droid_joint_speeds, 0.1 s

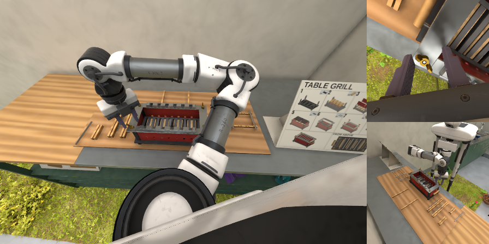R joints 50 104 -71 127 -67 97 -124, 577 99 157, -1 0 -100, 41 -91 0, 40. Torso joints 612. Base. Head -16 53. Camera 242 -20 535, 58 -17 -80, -28 -96 0

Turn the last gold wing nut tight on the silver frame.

[0.01, 0.00, 0.02, 0.04, 0.02, 0.00, 0.03, 0.64, 0.000, 0.000, 0.000, 0.00, 0.00, 0.00]
